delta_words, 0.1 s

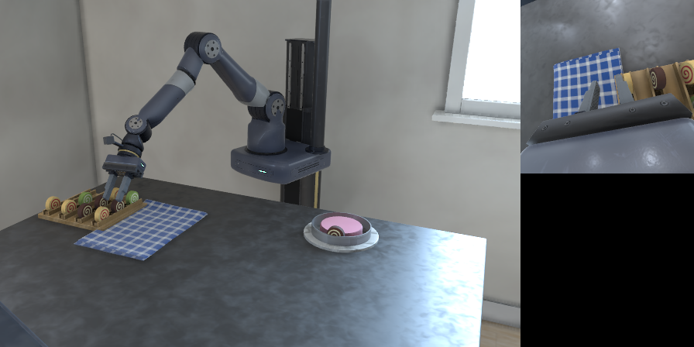R -413 534 1332, -22 71 -67, -95 1 33, 32. Base. Camera 1376, 0 33 94, 100 -1 0

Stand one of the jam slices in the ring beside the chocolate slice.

R left 28 down 4 away 4 tipnear 1 cw 3 tipleft 1
